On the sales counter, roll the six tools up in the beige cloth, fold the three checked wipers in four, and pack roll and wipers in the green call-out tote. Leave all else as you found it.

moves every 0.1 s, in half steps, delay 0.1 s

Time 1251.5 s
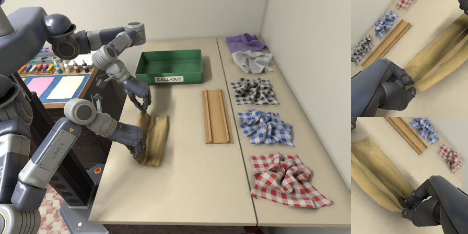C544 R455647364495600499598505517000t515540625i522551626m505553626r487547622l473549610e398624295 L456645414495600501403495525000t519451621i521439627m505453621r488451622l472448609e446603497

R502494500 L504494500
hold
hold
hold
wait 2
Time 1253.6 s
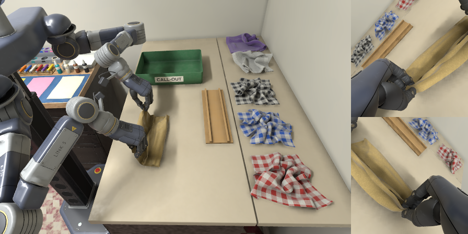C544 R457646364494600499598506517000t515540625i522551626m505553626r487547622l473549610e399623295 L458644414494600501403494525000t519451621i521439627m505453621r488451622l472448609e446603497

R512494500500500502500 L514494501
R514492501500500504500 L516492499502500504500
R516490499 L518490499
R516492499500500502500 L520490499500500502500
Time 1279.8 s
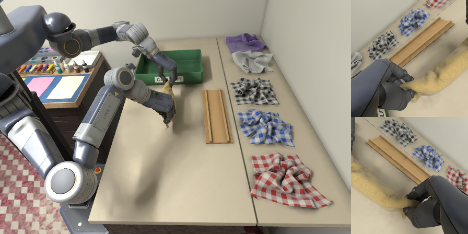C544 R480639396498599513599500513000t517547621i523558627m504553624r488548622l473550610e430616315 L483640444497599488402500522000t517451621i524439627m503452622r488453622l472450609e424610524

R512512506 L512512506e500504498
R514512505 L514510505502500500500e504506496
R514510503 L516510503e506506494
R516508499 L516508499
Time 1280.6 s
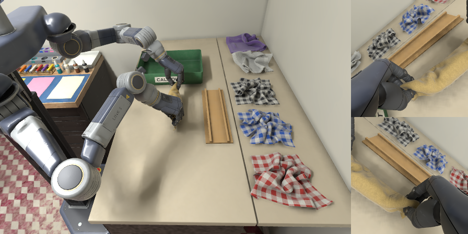C544 R488645397498599512599500513000t517547621i523558627m504553624r488548622l473550610e431617318 L490645445498599489402500521000t517451621i524439627m503452622r488453622l472450609e425613523

R516508499 L516510499
R516508499 L516510499
R516508499 L516508499
R516510499 L516508499502500500500
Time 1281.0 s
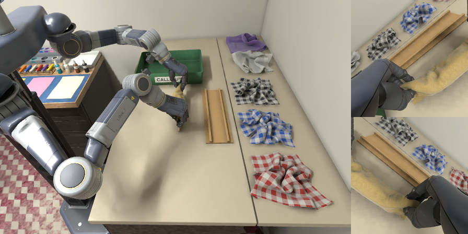C544 R492647397499599511599500512000t517547621i523558627m504553624r488548622l473550610e432617319 L494647445498599489402500521000t517451621i524439627m503452623r488453622l472450609e426614521

R516510499500500500500 L516508499
R518508499 L516508499
R516508499 L516508499500498498500
R516508499500502500500 L516508499e508496492
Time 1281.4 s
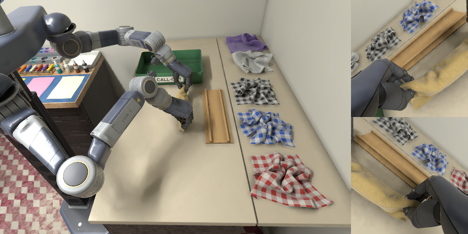C544 R496649397498599511599500512000t517547621i523558627m504553624r488548622l473550610e433618320 L498649445498599489402500521000t517451621i524439627m503452623r488453622l472450609e428615519

R514508497 L514508499
R512508498498502498500 L512508498
R510508498 L510508500502498500500
R508508498500502500500 L508508500
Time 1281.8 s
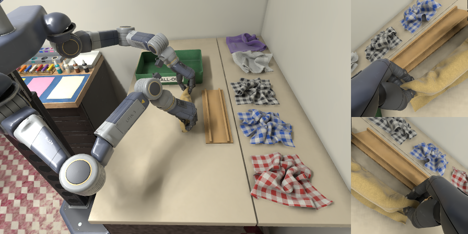C544 R500652396499599510599500511000t517547621i523558627m504553624r488548622l473550610e434618322 L502652445498599490402500519000t517451621i524439627m503452623r488453622l472450609e430614517

R506508498500502500500 L508508500502496500500
R506508498498502500500 L506506500
R506506498498502500500 L504506500500498498500
R504504498 L504506500500498498500
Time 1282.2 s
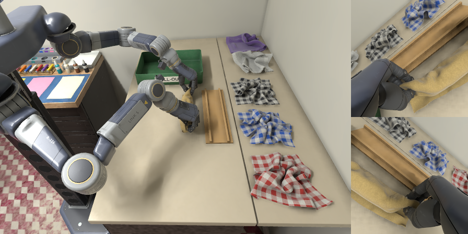C544 R502654396499600509600500509000t517547621i523558627m504553624r488548622l473550610e434619323 L504654445498600491401500517000t517451621i524440627m503452623r488453622l472450609e431615516

R502504498500502498500 L502504500
R500502498 L500502500
L500500500502500500500
hold
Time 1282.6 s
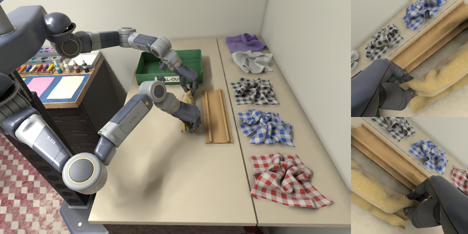C544 R503654396499600509600500508000t517547621i523558627m504553624r488548622l473550610e434619323 L505655445499600491401500517000t517451621i524440627m503452623r488453622l472450609e431615516

L498498498
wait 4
L498498498
hold
hold
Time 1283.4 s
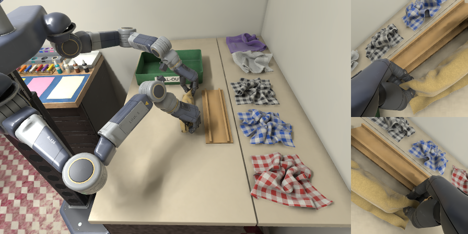C544 R503654396500600509600500508000t517547621i523558627m504553624r488548622l473550610e434619323 L505655445499600492401500517000t517451621i524440627m503452623r488453622l472450609e431615516

hold
R498500500
L496500500
R498502498498502500500 L496502500
R498502498 L498502500500498500500
R496502498498502500500 L498502500
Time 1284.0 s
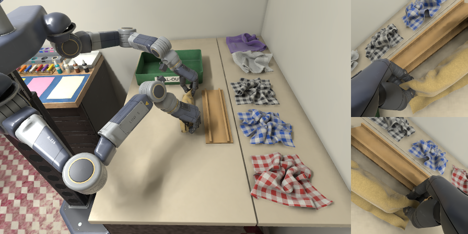C544 R503655396499600509600500508000t517547621i523558627m504553624r488548622l473550610e434619323 L505655445499600492401500517000t517451621i524440627m503452623r488453622l472450609e431615516

R496504498 L496504500502498500500
R498504498498502500500 L496504502
R498504498 L496502500
hold
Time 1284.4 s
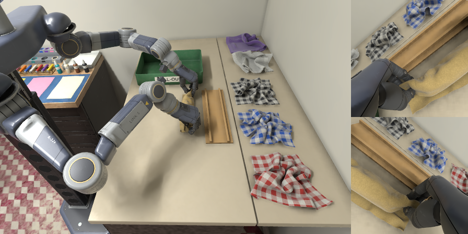C544 R503656395499600507600500506000t517547621i523558627m504553624r488548622l473550610e434619324 L505656445499600492401500515000t517451621i524440627m503452623r488453622l472450609e431616515

L498500500
R498500498 L498500500
hold
hold
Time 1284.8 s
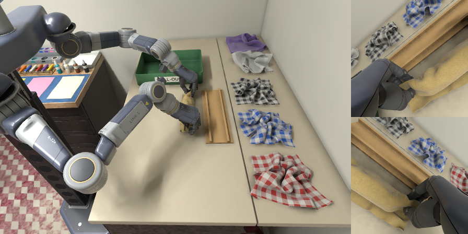C544 R503656395500600507600500506000t517547621i523558627m504553624r488548622l473550610e434620324 L505656445499600492401500515000t517451621i524440627m503452623r488453622l472450609e431616515

hold
Rt503524487i497478490m500493496r500502500l499502500 Lt503478487i495525489m501503498r500498500l500498500
Rt500505496i498492495m500503499r499508500l499508501 Lt500496497i496511495m501493501r500492500l498492501
Rt499483503i499509499m500513501r500518501l499517501 Lt499518503i497495498m500482503r499481501l499481501
Rt499475503i500513499m501517501r500523501l500521500 Lt498526504i497488499m500478503r500481500l500480500
R498500500498500500500t498472503i499513499m501518501r501515500l501515499 Lt499530504i497488498m500479502
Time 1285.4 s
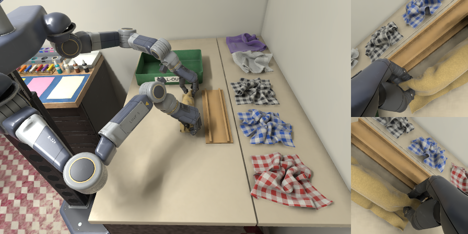C544 R503656395499600507600500506004t516542622i521561625m504560624r487560622l471562611e434620324 L505656445499600492401500515003t516458622i522438626m504442624r487441622l470438610e431616515

Rt499484502i500508500m500509501r500508499l501508499e504492500 Lt499517501m501490500r501491499l501493499
R496498500500500500500t500495501i500502500l501503499 Lt500505500i499498500m500497500l501496499
Rm500499500 Lm500501500
Rt500502500i500499500
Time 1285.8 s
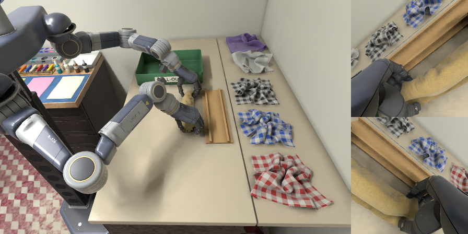C544 R502656395499600506600500506037t515521625i521572625m504573626r487572622l472573609e435619324 L505656445499600492401500515037t515479624i521427625m504428625r488429622l472427609e431616515

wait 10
R498498498t500498500i500502500m500503500r500502500l500503500 L498498502t500502500i500498500m500497500r500497500l500497500
R498498496t500495500i500505500m500505500r500505500l500505500 L498498504t500504500i500495500m500495500r500495500l500495500
R498496492 L498496508
R498494490i500503500 L498496510502498498500t500503500
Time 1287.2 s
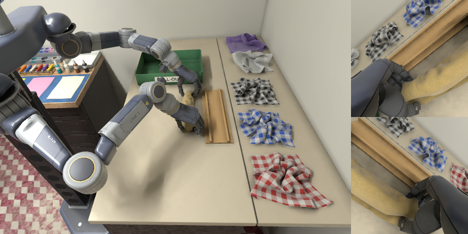C544 R502656394499600507600500506041t515519625i521575625m504575625r487575622l473577609e434619323 L505656446499600493401500515040t515480624i521425626m504425625r488425622l472423609e430616516

R497494486 L498494512
R497494484 L497494514
R497492484 L497490514
R496490488502500500500 L497486514498500500500e496490508
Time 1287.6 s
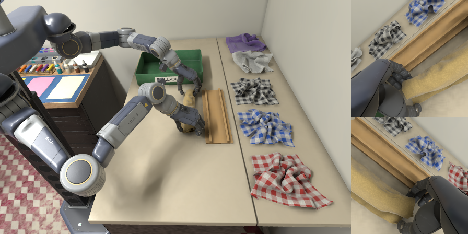C544 R502655392499600507600500506044t515517625i521576625m504576625r487577622l473579609e433619321 L505655449499600493401500514044t515482624i521423626m504424625r488423622l472421609e430616517

R498484490 L500480510
R498478490504502500500 L500474506496498500500
R498472492504502500500 L500470502496496502500i500501499
R500470494504502500500 L500466500496496502500
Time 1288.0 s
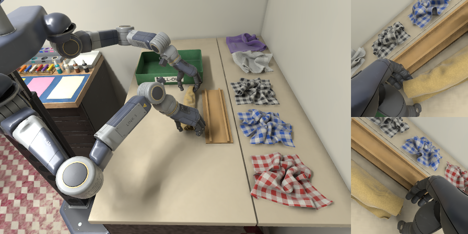C544 R502651389499600509600500505044t515517625i521576625m504576625r487577622l473579609e432617319 L505650451499600491401500513044t515482624i521423626m504424625r488423622l472421609e429613519

R502468494506502500500 L502464496494498500500
R504466494506504498500e502484496 L506464494492496498500i500499500
R508466492506506498500 L512466488492494498500i500499501
R514464491508506496500 L519466483490494498500
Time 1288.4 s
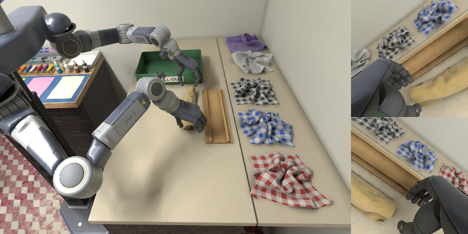C544 R504644388500599513600500503044t515517625i521576625m504576625r487577622l473579609e433614318 L506643450500599486401501510044t515483624i521424625m504424625r488423622l472421609e430611518

R522464489512508494500 L525466475488492496500e519490483
R529464487512510492500 L529464471486490493500e519488483
R533464487512510490500 L531464469486490491500
R537462487514512491500 L533466469486490491500
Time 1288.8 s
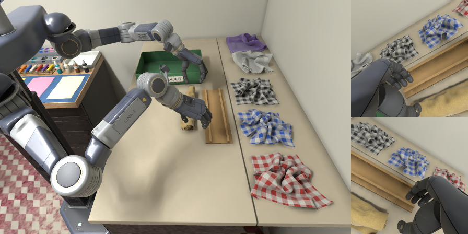C544 R509637386504598520600496497044t515517625i521576625m504576625r487577622l473579609e433614318 L512636445504598478400505504044t515483624i521423626m504424625r488423622l472421609e433609515

R539462487514512491500 L533466467486488491500
R537464487514510491500 L531468469486488493500
R530468489512510492500e504492502 L527470473488492494500
R524474491510510492500 L523474477490494494500
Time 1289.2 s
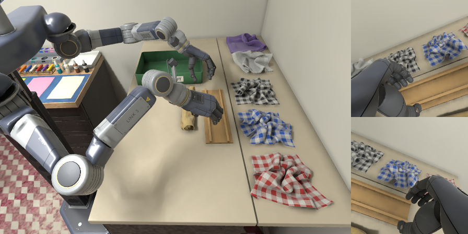C544 R519628384514594531599490487044t515517625i521576625m504576625r487577622l473579609e434612319 L521628437512594468401510494044t515483624i521423626m504424625r488423622l472421609e439608508

R516482495508506494500 L515482485492494496500
R510488496504504496500 L508488490496496496500
L502494494498498498500
hold
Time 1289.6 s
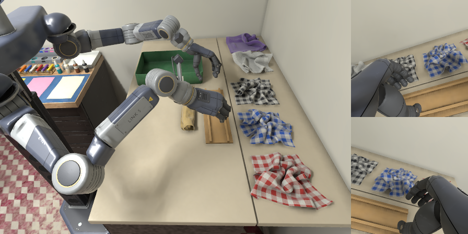C544 R523625383518592535598487482044t515517625i521576625m504576625r487577622l473579609e434612319 L525625434516592464401513490044t515483624i521423626m504424625r488423622l472421609e440607506

L498500500
hold
R498498500
hold
B500497500
B500488500
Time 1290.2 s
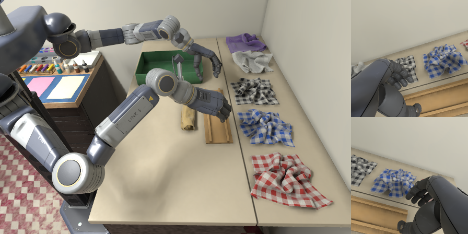C544 R523625383519592535597487482044t515517625i521576625m504576625r487577622l473579609e434612319 L525625433516592464401513490044t515483624i521423626m504424625r488423622l472421609e441607506

B500476500
R496500490502500500500 B500464500
B500453500
B500445500
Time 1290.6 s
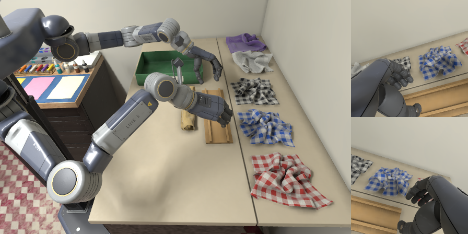C544 R523625374519592534597487482044t515517625i521576625m504576625r487577622l473579609e433612309 L524625425516592463401513490044t515483624i521423626m504424625r488423622l472421609e440607496

B500441500
B500440500
B500441500
B500444500
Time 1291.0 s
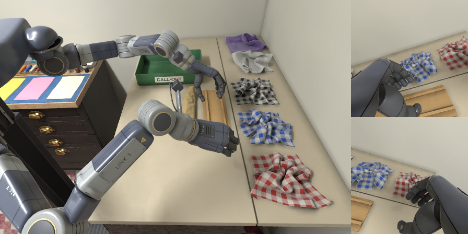C544 R521625347519592535597487482044t515517625i521576625m504576625r487577622l473579609e433612284 L523625397516592464401513490044t515483624i521423626m504424625r488423622l472421609e439607470

B500450500
B500459500
B500470500
B500482500
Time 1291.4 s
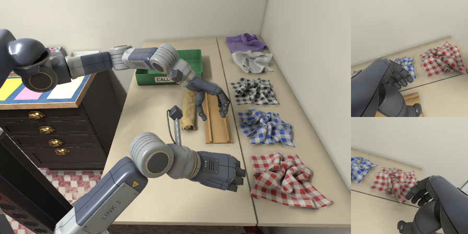C544 R521625324519592535597487482044t515517625i521576625m504576625r487577622l473579609e432612261 L522624374516592464401513490044t515483624i521423626m504424625r488423622l472421609e438607448

hold
hold
hold
hold
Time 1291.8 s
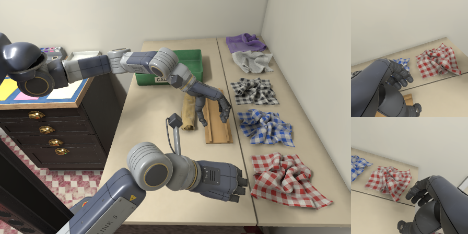C544 R520625321518592535598487482044t515517625i521576625m504576625r487577622l473579609e432612257 L522625372516592464401513490044t515483624i521423626m504424625r488423622l472421609e438608444

hold
hold
hold
hold
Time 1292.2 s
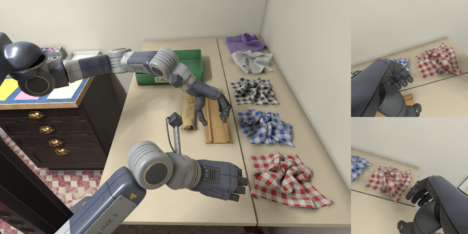C544 R520625320519592535597487482044t515517625i521576625m504576625r487577622l473579609e432612257 L522625371516592464401513490044t515483624i521423626m504424625r488423622l472421609e438607444

hold
Lt500502500i500498500m500502500
Lt500509501i498490501m501514492r500508498l501503500
Lt500519501i496480500m501525477r500524484l503520495
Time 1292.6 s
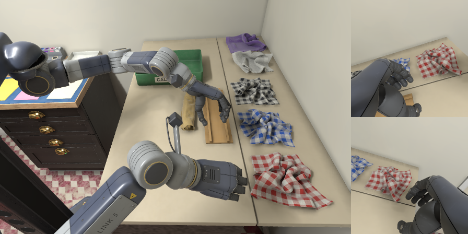C544 R520625320518592535597487482044t515517625i521576625m504576625r487577622l473579609e432612257 L522625371516592464401513490044t515483624i521423626m504424625r488423622l472421609e438607443

Lt500525499i495478499m502529459r502536461l506536479
Lt500522498i496481497m502519458r502527452l506536458
Lm501508476r502512462l503520458
Lm500503491
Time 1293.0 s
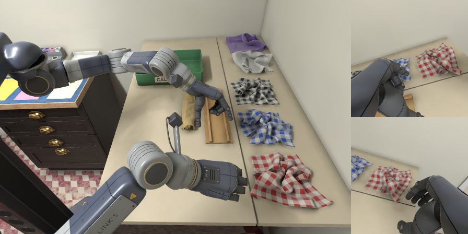C544 R520625320518592535597487482044t515517625i521576625m504576625r487577622l473579609e432612257 L522625371516592464401513490065t515507624i516399625m506455586r489459586l478457588e438607444

Lm500500496l501500492
Lr500500498l501500498
Ll500500498
Rt500498500i499504501m500497499r500499500 Ll500499497
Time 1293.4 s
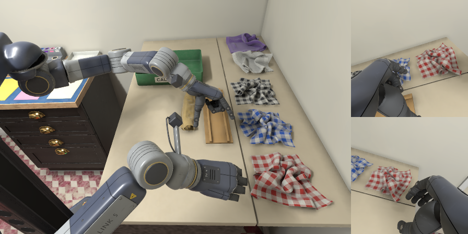C544 R520625320518592535597487482044t515517625i521576625m504576625r487577622l473579609e432612257 L522625371516592464401513490072t515512623i515395624m506456574r490460567l479462561e438607444

Rt500489501i498513501m500484489r500489496l501495500 Ll500500499
Rt500479500i496520500m501470470r502469479l503479493 Ll500499499
Rt500475499i495521499m502471460r502465459l506461473
Rt500480497i496517497m502485465r502475454l505467458
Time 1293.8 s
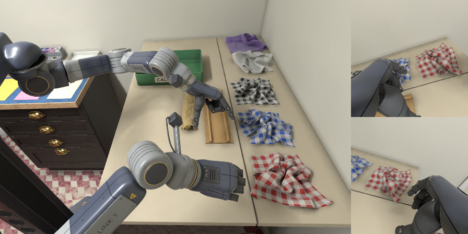C544 R520625320518592535597487482054t515503625i518592626m505553606r490555610l475565606e432612257 L522625371516592464401513490072t515512623i515395624m506456574r490460567l479461560e438607444

Rm501495481r500492469l503482462
Rm500498492r501500484l500498478
Rt500499500m500500494l500500491
Ri500501500r500501496l501500496
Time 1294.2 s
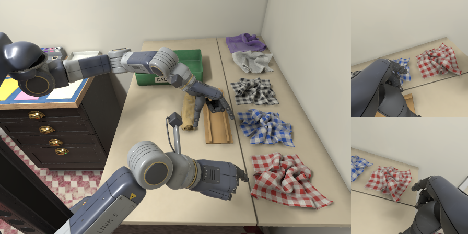C544 R520625320519592535597487482071t515488623i515605624m506543578r490540569l478539564e432612257 L522625371516592464401513490072t515512623i515395624m506456574r490460567l478461559e438607444

Rm500501497r500500498l501500498
Rl501500498
hold
Rl500500499
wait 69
Rt500501500i500499500 Lt501497501i500502501
R500502500t500509502i500491502 L500502498t500486502i499515502
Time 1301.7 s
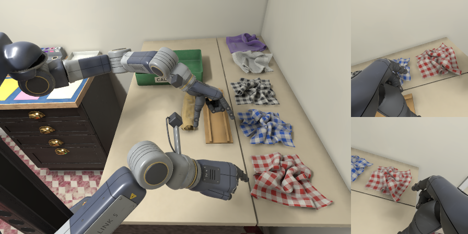C544 R520625320518592535597487482072t515488623i515606624m506544574r490540566l479539560e432612257 L522625371516592464401513490072t515512623i515395624m506456574r490460567l478461559e438607444

R504504500t500511501i500489501 L506504496500498500500t500483502i500517502
R510510502502502502500t500515501i500484501 L512510494498496502500
R516514505t500511500i500487500 L518514491t500491499i500509499
R522518505502502502500t500511500i500487500 L524518489496496502500t500491499i500509499
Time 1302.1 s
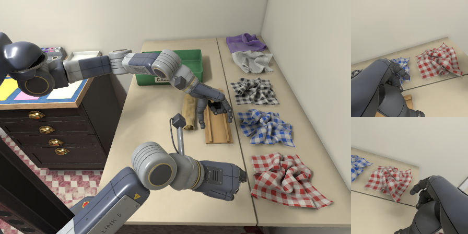C544 R522626321518592536597489481051t515501625i515591625m506544574r490540566l479539560e432612258 L525626370516592463401512488047t515496625i515412626m506456574r490460567l478461559e439608442

R524520507504502502500t500512500i500487500 L528520489496494502500t500489500i500510500
R526522507t500512500i500487500 L529520487496494502500t500488500i500512500
R528522507502502500500t500511500i500488500 L529520487496494502500t500489500i500512500
R526522507504504502500t500509500i500495500 L531520487496494500500t500491500i500505500
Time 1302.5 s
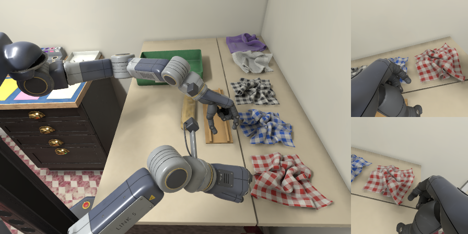C544 R529631322517591537597490480030t515515625i515575625m506544574r490540566l479539560e434614262 L531631367515591461402510484028t515484625i515424625m506456574r490460567l478461559e442609437

R526522507504504502500t500508500i500496500 L531520487498494500500t500501500i500502500
R528522505502504502500t501507498i501490498m500500499r500500499l500500499 L529522487498494502500t501493499i501510498m500500499r500500498
R528522507502502502500t500501500i499498500m500500501l500501500 L529522487496492502500t500498500i500503500m500500501r500500499e513496466
R526522507504502500500t500507499i500493499m500500499l500500499 L529520487496492502500t501489498i501510498m500500499
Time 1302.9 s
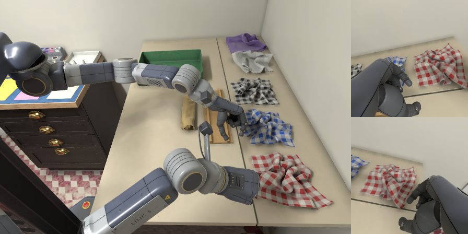C544 R535637324516591539597493477016t515525624i516566625m506544574r490540566l479539559e437615267 L539636364516590460402508480018t515477624i516433625m506457573r490460566l478461559e444610430

R526522507504504500500t501518496i502485496m500500497r500501498l501501498 L529518487496494502500t502477493i503520493m500500497r500500498l501500498
R526524507504504502500t500500501i500502500m500500501r500500501l501500500 L529520487496494502500t499501500i499497500m500500501r500500501l501500500
R526522505t500495501m500500501r500500501 L528522489496494502500t499507502i498491502m500500502
R522520505502502500500i498512503m500500502 L528522489496494500500m500500502
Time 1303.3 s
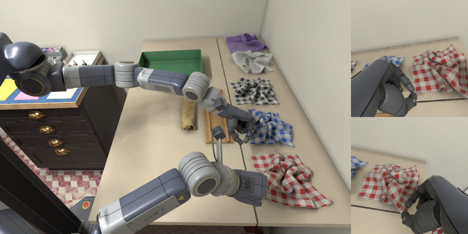C544 R543643326515590541597496475010t515529624i516564624m506543574r490540566l479539559e440615275 L547642361516589457404505474008t515470623i516437624m506457574r490460566l479461559e447610420

R518518507502502502500 L526520489498494500500l500500501
R514518505t500498500 L520518489498496502500
R510516502 L516516493498496500500
R506514502 L510516494
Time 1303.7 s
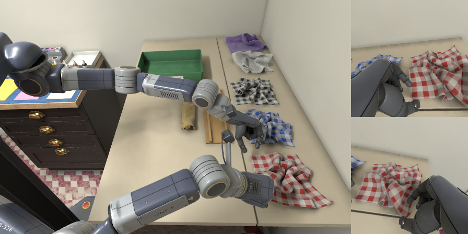C544 R546647326514590542597497474017t515525624i515569626m506543574r490540566l479539559e441615279 L552646359516588456404503471016t515475625i515431625m506457574r490460566l479461560e449610413

R502512504 L504514496
R500512504e504498510 L502514498
R500514502500502500500e502496508 L500514500
R502512502 L500514498
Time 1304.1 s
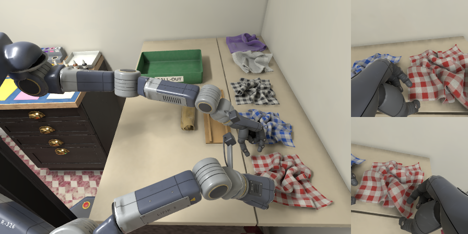C544 R547650327514590542596497474017t515524624i515569626m506543574r490540566l479539559e442615281 L554650358517588456405503470017t515476625i515431625m506457574r490460566l479461560e449610409

R502512502 L500514498
R500514502 L500514498
R500512502 L500512498
R500510502 L500510496
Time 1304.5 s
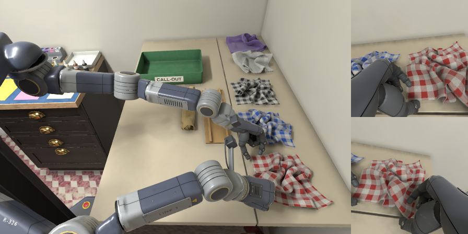C544 R549654328514590542596497473017t515524624i515569626m506543574r490540566l479539559e442615283 L556654357517588456405504470017t515476625i515431625m506457574r490460566l479461560e449611405

R500508502 L498508498
R498506502 L498506500
R498502500
hold
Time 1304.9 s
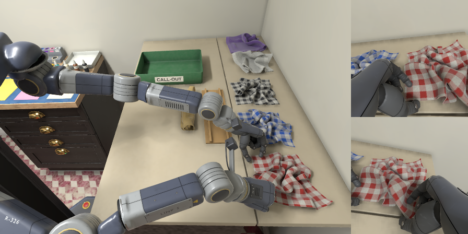C544 R549656328514590542596497473017t515524624i515569626m506543574r490540566l479539559e442616284 L556656357517588456405504470017t515476625i515431625m506457574r490460566l479461560e449611404

hold
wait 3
R494498500 L494498502
L492498502
hold
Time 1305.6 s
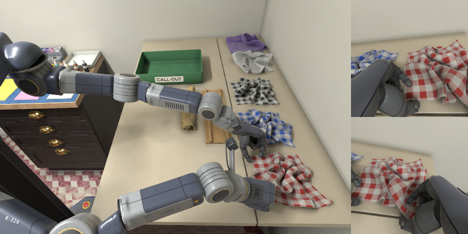C544 R549656328514590542596497473017t515524624i515569626m506543574r490540566l479539559e442616284 L556656357517588456405504470017t515476625i515431625m506457574r490460566l479461560e449611404

hold
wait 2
R496500500 L494500500
R496502500 L494502500
R496504500 L496504502500500502500
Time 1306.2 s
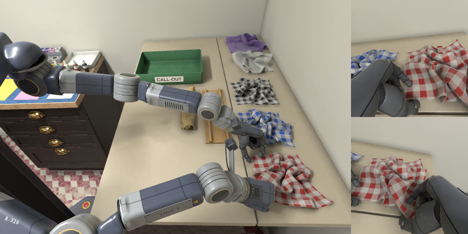C544 R549656328514590542596497473017t515524624i515569626m506543574r490540566l479539559e442616284 L556656357517588456405504470017t515476625i515431625m506457574r490460566l479461560e449612404

R498504502502500498500 L496504502
R498502502 L494504500
R496502500500500500500
L494500502
